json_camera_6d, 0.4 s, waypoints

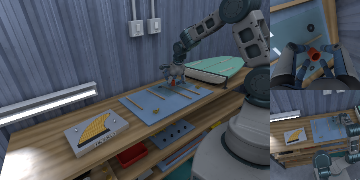R 248 -62 954, 1 61 79, 55 -66 50, 54, tips 0 -37 158, 36 0 158, 0 36 158, -36 0 157. Base. Camera 445, -10 -90 -43
{"arm": {"position": [0.248, -0.062, 0.954], "rotation": [-0.832, -0.432, 0.347, 0.554, -0.662, 0.505], "gripper": 0.054, "thumb": [0.000, -0.037, 0.158], "index": [0.036, 0.000, 0.158], "middle": [0.000, 0.036, 0.158], "ring": [-0.036, 0.000, 0.157]}, "base": [0.000, 0.000, 0.000]}

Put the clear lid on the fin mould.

{"arm": {"position": [0.249, -0.058, 0.955], "rotation": [-0.832, -0.433, 0.346, 0.554, -0.662, 0.504], "gripper": 0.050, "thumb": [0.000, -0.030, 0.157], "index": [0.030, 0.000, 0.158], "middle": [0.000, 0.030, 0.158], "ring": [-0.031, 0.000, 0.157]}, "base": [0.000, 0.000, 0.000]}
